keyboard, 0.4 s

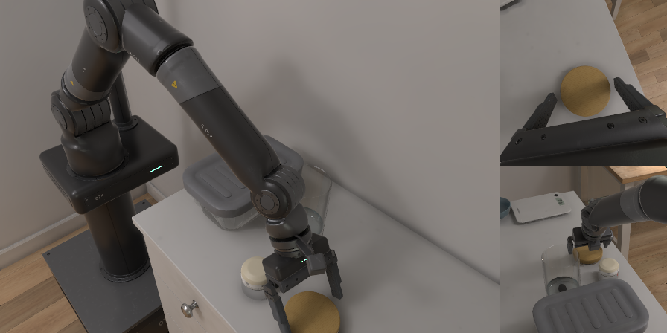R 109 621 361, 28 87 -40, -82 0 -58, 110. Camera 664, 0 64 77, 100 0 0

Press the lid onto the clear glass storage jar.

> d3 f11 s4 x21
